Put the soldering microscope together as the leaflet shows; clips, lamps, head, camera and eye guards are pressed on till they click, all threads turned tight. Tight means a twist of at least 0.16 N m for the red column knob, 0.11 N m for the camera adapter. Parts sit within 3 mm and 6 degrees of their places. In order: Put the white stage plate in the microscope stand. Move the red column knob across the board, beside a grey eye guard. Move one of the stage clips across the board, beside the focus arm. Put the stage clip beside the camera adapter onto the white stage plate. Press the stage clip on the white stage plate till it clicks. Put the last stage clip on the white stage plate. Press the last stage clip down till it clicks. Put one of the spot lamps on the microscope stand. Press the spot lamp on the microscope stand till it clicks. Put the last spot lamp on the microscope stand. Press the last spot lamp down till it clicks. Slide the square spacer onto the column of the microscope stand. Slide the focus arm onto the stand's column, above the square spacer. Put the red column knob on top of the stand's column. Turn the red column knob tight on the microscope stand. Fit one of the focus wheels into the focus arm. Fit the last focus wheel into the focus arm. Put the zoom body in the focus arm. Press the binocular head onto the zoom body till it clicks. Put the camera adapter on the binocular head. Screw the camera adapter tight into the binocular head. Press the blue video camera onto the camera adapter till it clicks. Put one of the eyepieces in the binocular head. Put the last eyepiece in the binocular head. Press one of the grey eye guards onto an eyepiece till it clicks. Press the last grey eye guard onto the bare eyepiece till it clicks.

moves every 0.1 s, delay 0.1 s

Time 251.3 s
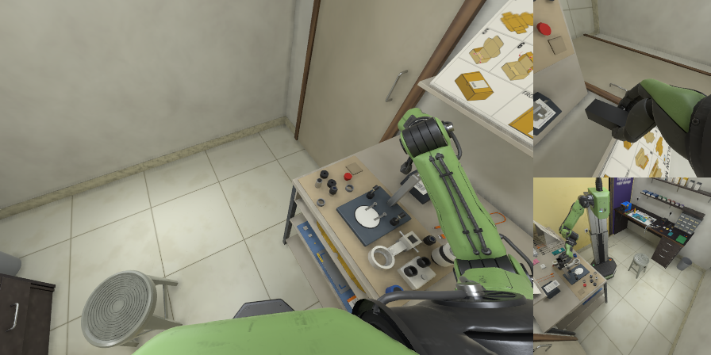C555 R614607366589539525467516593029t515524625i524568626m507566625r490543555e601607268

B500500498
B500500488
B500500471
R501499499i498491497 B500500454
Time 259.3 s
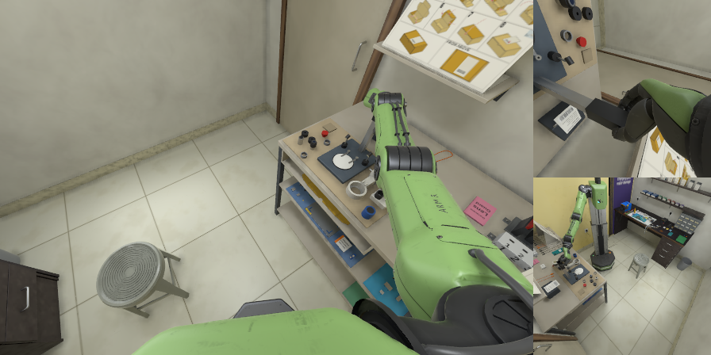C555 R610629424579546541447516583029t515524624i524568625m507566625r490543555e567587315

hold
R500500500
hold
hold
R500501500
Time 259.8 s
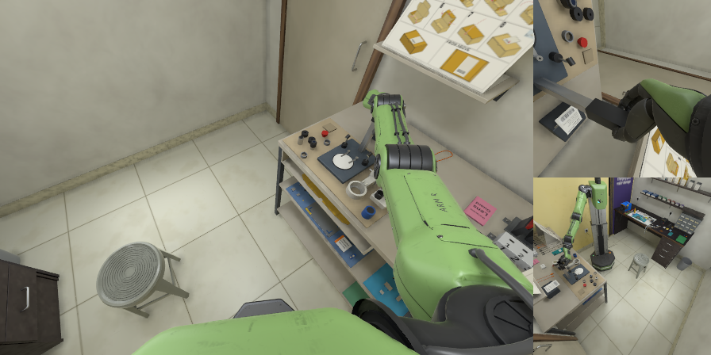C555 R609630424578546542446516583029t515524624i524568625m507566625r490543555e567586316

R500505500e500507499
R499511499e500515499
R500518499e500519499
R500521501e500518501
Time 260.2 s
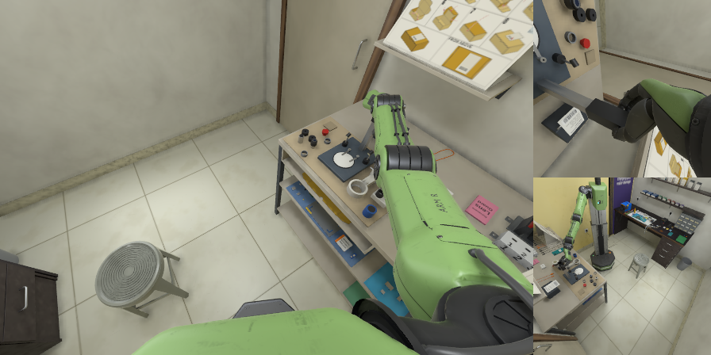C555 R609630423578546542446516583029t515524624i524568625m507566625r490543555e567586316

R500526500e499518502
R500525500e499517502
R500524500e499518501
R500522500e500522500
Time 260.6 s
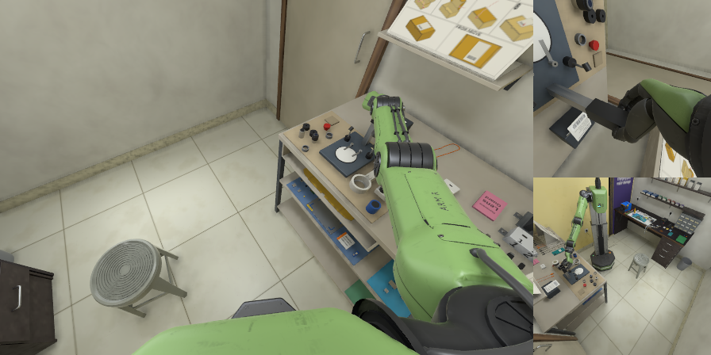C555 R610631423578546542446516583029t515524624i524568625m507566625r490543555e567584316

R499522500e500522500
R500520500e500522499
R500520500e500523499
R500522500e500522500
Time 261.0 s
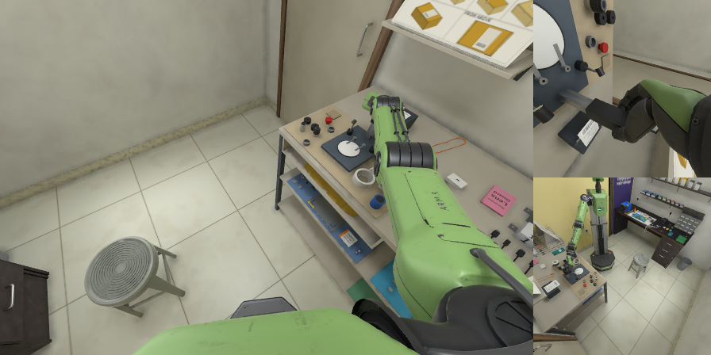C555 R610631424578546542446516583029t515524624i524568625m507566625r490543555e567584316

R499524500e500521500
R500523500e500521500
R500521500e500523499
R500520500t502515496i498492498e500524499
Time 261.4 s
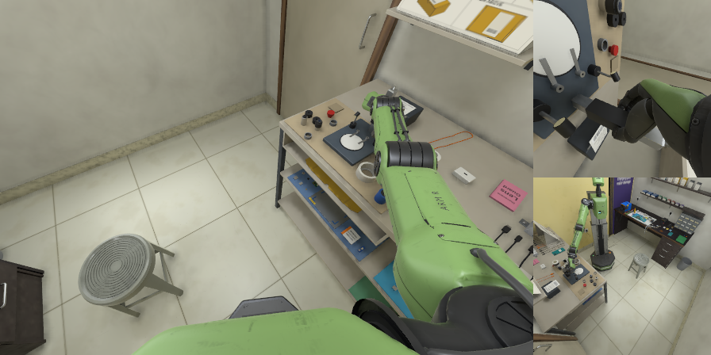C555 R609631423578546542446516583029t515524624i524568625m507566625r490543555e567585317

R500521500e500523499
R500520500e500524499
R499515500e501527497
R499509500e501518498
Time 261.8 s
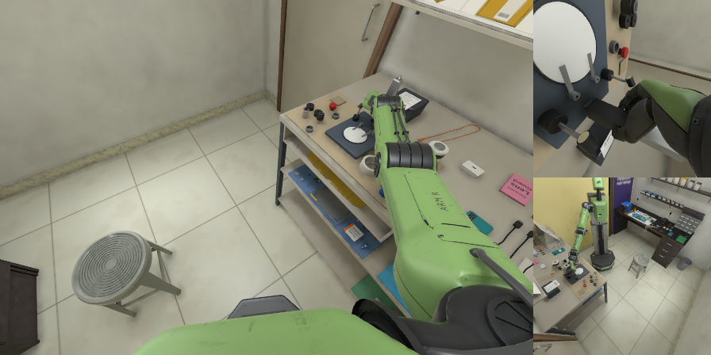C555 R610630423578546542446516583029t515524624i523568625m507566625r490543555e567584316

hold
R500500500
hold
hold
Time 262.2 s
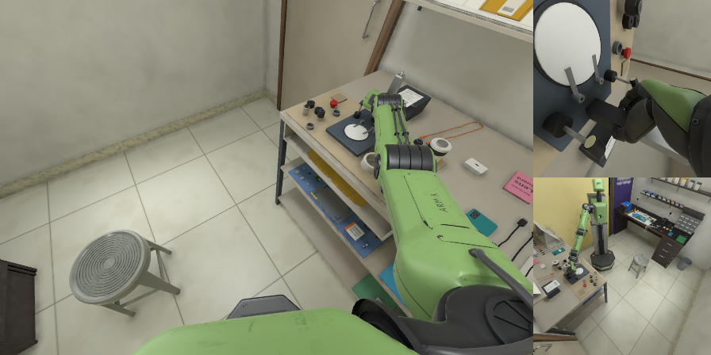C555 R610630424578546542446516583029t515524624i523568625m507566625r490543555e567586316

Rt502515497m500495499
Rt501507499i500496499m500498499
Rt500499500i500501500m500500499
Rt500498500i500502500m500502500
Rt500497500i500503500m500503500
Rt500497500i500504500m500504500
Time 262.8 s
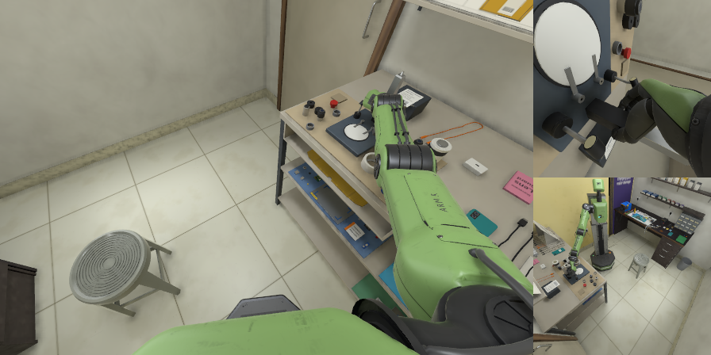C555 R610630424578546542446516583032t515522624i523570625m507567625r490543555e567586316

Rt500493500i500507500m500510500r500499503
Rt500495500i500506500r500499505
Rr500499505
Ri500502500r500499506
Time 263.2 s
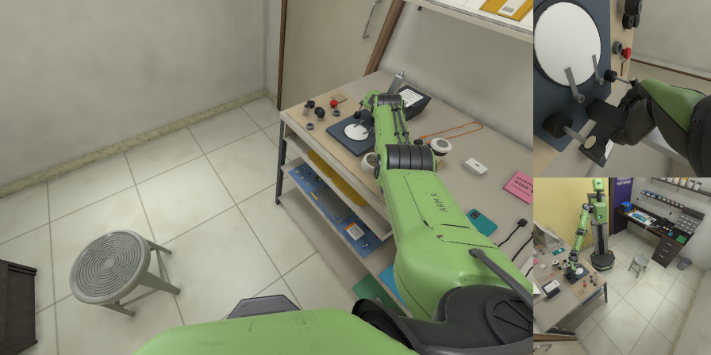C555 R610630424578546542447516583046t515516624i523577625m507577625r490542559e567586316

Rr500499505
Rr500499505
hold
hold
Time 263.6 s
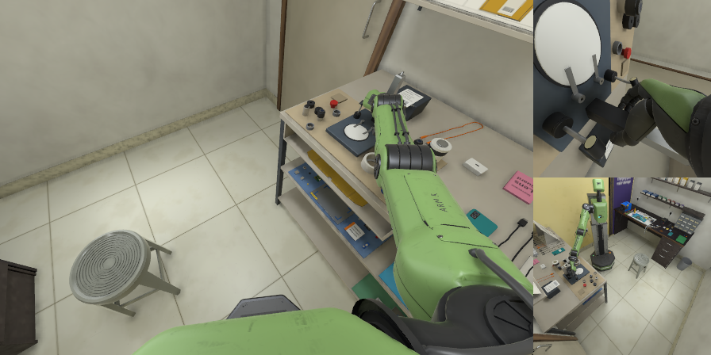C555 R610630423578546542447516583048t515515624i523578625m507578625r490541565e567586316

R497500499
R494500498500499500500
R490500496
R486499493500499500500
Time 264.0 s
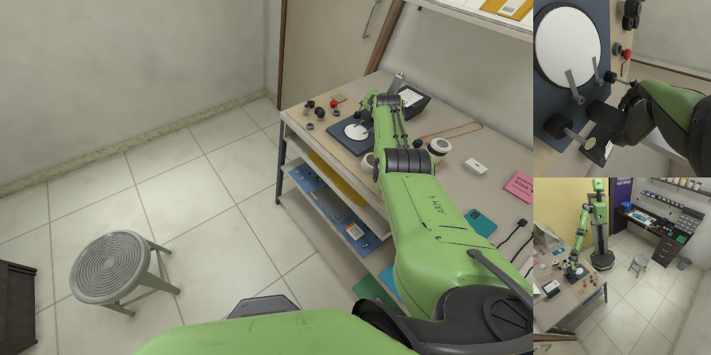C555 R608630423578546542446516583048t515515624i523578625m507578625r490540566e567591313

R480496490501499502500
R475493488501500504500m500501500
R475486488502503508500
R477477491503506512500m500502500
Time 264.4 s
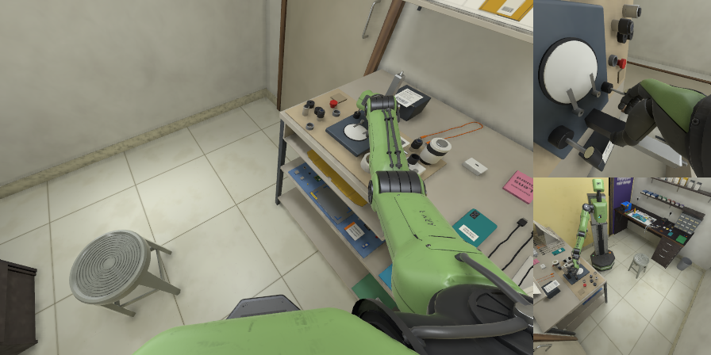C555 R600628419576548543445514582047t515515624i523578625m506577625r490540566e566600308

R481472493503507514500
R484473492503508515500
R485474491504508515500
R484476490504508514500
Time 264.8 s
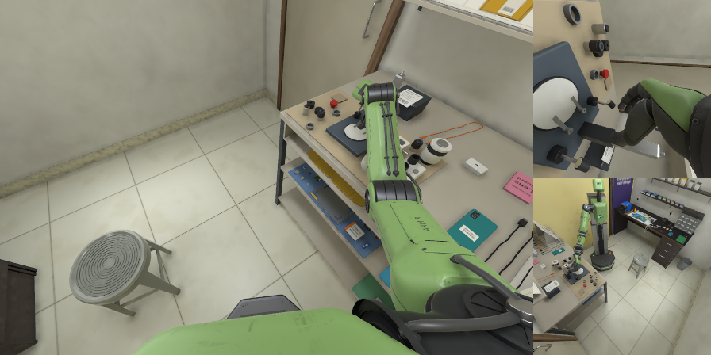C555 R591616415568563538454497589048t515515624i523578625m506579625r490540566e566603306

R483482490503508515500
R483489491503508515500
R483496492503507515500
R483501493502507515500
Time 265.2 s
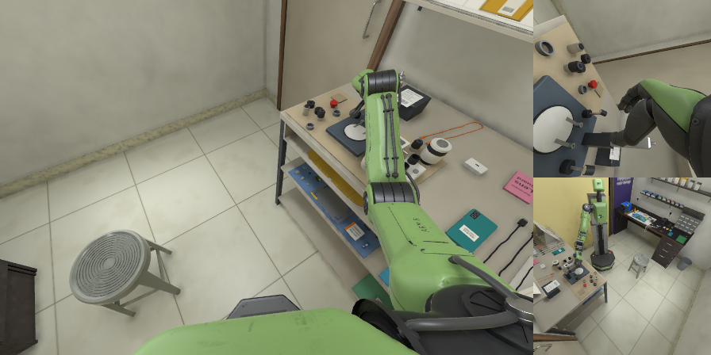C555 R583610410557575534467484593048t515515624i523578625m506579625r490540566e565605305

R483504493502507515500
R483505493503507515500
R484504493502507513500
R486503494502506512500
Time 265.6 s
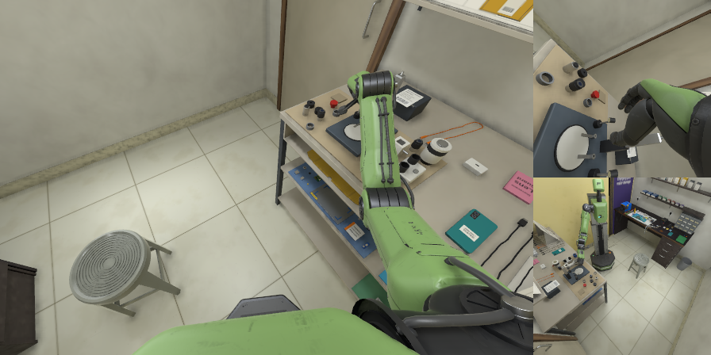C555 R575612407543585531482474595048t515515624i523578625m506579625r490540566e563608303

R489502495501505509500
R492501496501503507500
R495501498501502504500
hold
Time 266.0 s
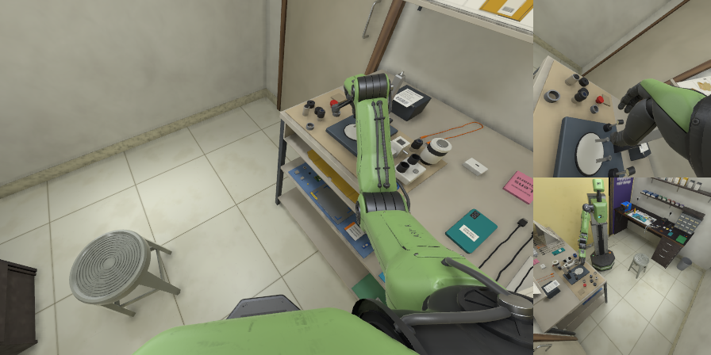C555 R570613405533589530491471595048t515515624i523578625m506579625r490540566e562609302

hold
hold
B500500496
B500500486
B500500471
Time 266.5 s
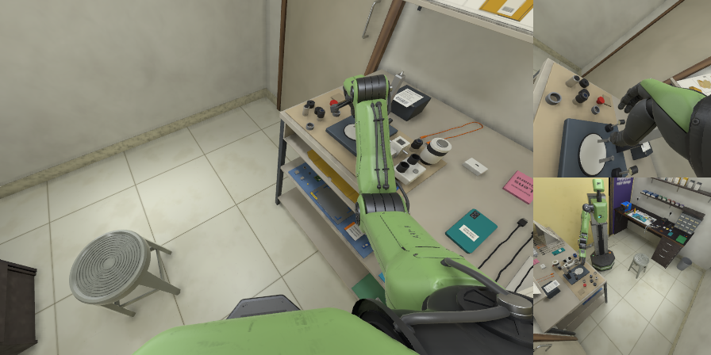C555 R570613405533589531492471595048t515515624i523578625m506579625r490540566e563609301

R502500499 B500500456
B500500444
R501500499 B500500435
B500500430
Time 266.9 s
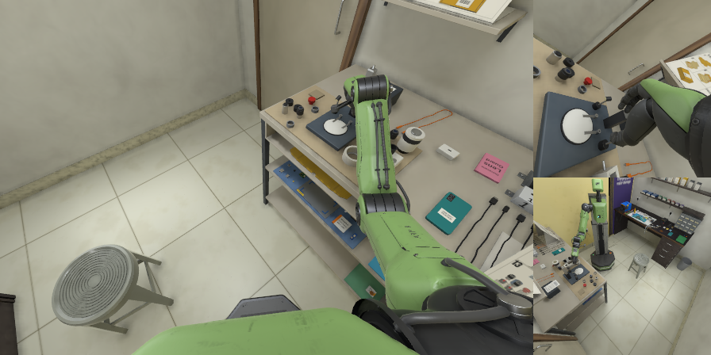C555 R571613405533589530492471595048t515515624i523578625m506579625r490540566e562609302

R501499500 B500500429
B500500431
R500500500500500500500 B500500437
B500500445
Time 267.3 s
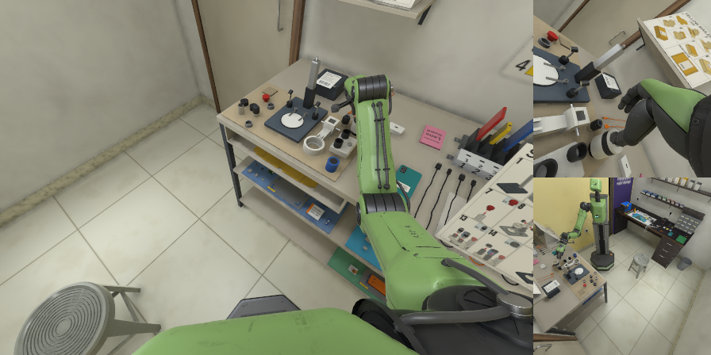C555 R571613405533589530492471595048t515515624i523578625m506579625r490540566e564609301

B500500457
R499499500 B500500472
B500500487
R498499501
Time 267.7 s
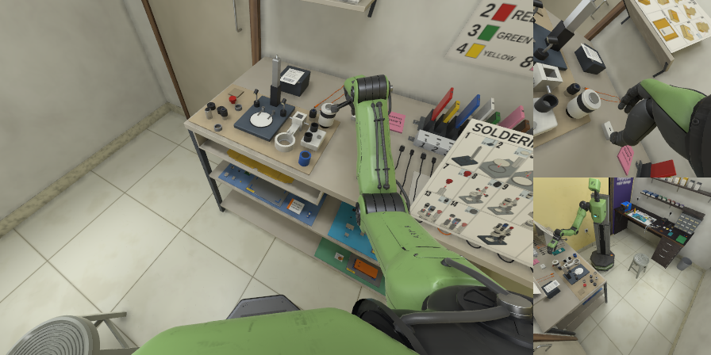C555 R570613405533589530492471595048t515515624i523578625m506579625r490540566e562609302

R498500501
hold
hold
hold
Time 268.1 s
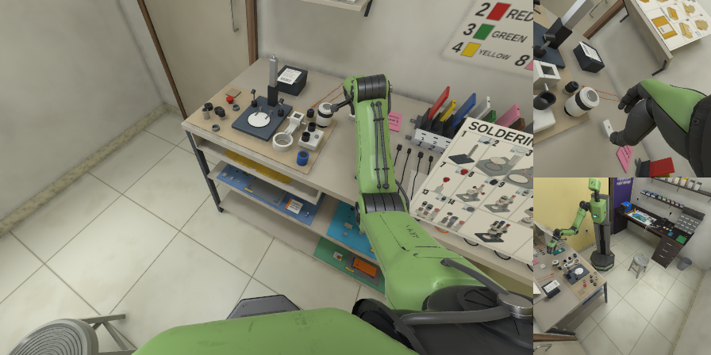C555 R570613405533589530492471595048t515515624i523578625m506579625r490540566e562609302

R496502502500501503500t500494500i500506500m500506500
R492504505501502506500
R488506507501503509500
R485507508501504511500m500501500
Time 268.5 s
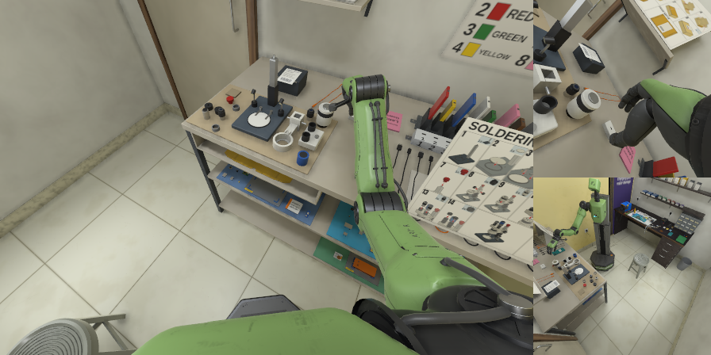C555 R568614406528591530496470595058t515510624i523583625m506584625r490540566e560609303

R482508510502506514500
R479510511502507516500
R476511511501507517500
R475509511501507516500
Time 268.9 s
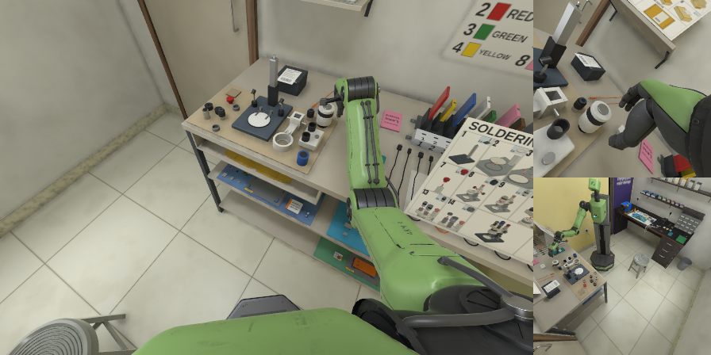C555 R559619411511595530511469594060t515509624i523584625m506584625r490540566e555608305

R475509510501507516500
R475509510501507517500
R474509510500507517500
R473508509500507516500
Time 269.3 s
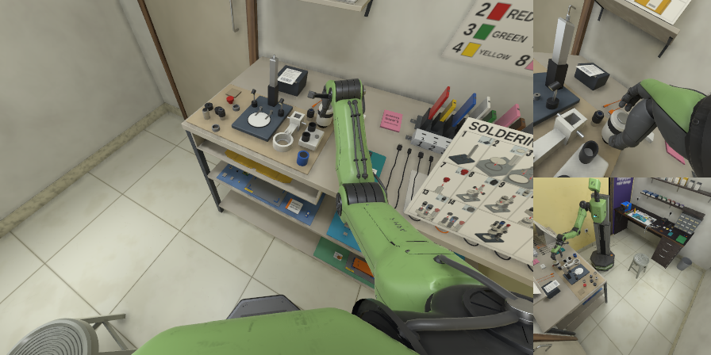C555 R549622415492595531526472592060t515509624i523584625m506584625r490540566e551606307

R473508508500507516500
R474508508500507516500
R477510507499506514500
R481513505499505511500
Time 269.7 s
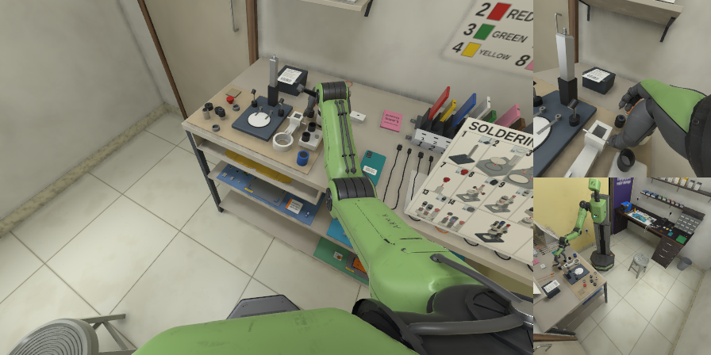C555 R535626419471590532543482588060t515509624i523584625m506584625r490540566e544604310

R486516503500503508500
R492515501500502505500
R496510500
hold
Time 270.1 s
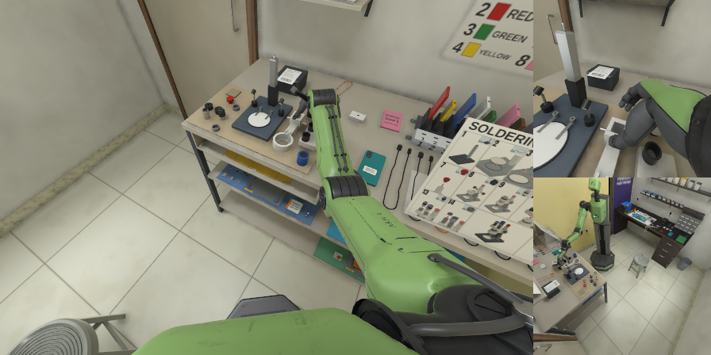C555 R530632420463587533549488586060t515509624i523584625m506584625r490540566e542604309

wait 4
R501500500
hold
hold
hold
R500507500
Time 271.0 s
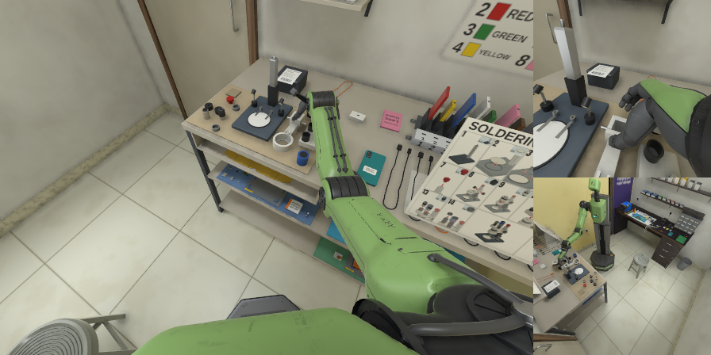C555 R530633420463587533549488586060t515509624i523584625m506584625r490540566e542604309

R501513500
R500515500
R500512500
R500509499
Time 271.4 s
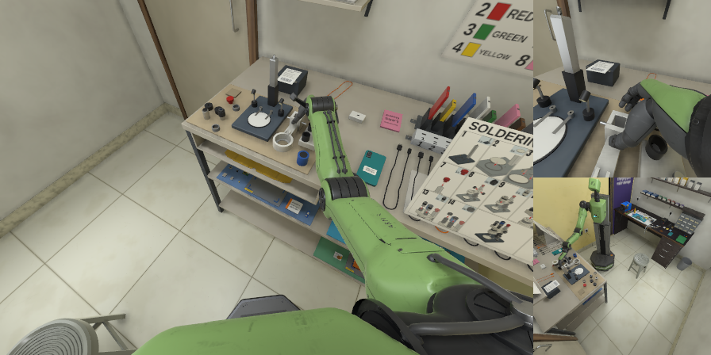C555 R530638420463587533549488586060t515509624i523584625m506584625r490540566e542605309

R500506499
R500503500
hold
hold
Rt500506500i500495500m500495500
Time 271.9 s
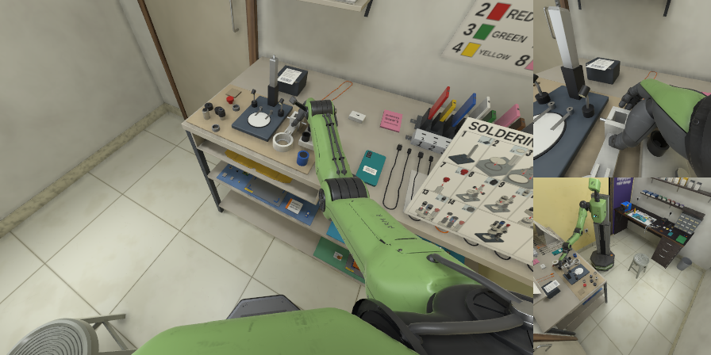C555 R530640420463587533549488586060t515509624i523584625m506584625r490540566e542605309

hold
Ri500495500m500495500
Rt499504500i500495500m500495500
Rt499504500i500495500m500495500
